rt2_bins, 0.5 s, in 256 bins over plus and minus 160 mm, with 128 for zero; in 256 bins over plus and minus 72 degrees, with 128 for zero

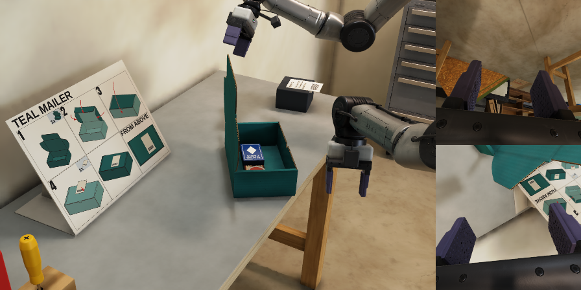R 611 -128 277, 21 57 -79, 13 79 60, 94. L 269 295 115, -3 39 -92, -100 -7 0, 64. Base. Camera 349 1280 778, 19 -84 -50, -98 -22 1

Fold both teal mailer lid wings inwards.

0 136 142 129 114 105 194 0 128 128 128 128 128 128 82 128 128 128
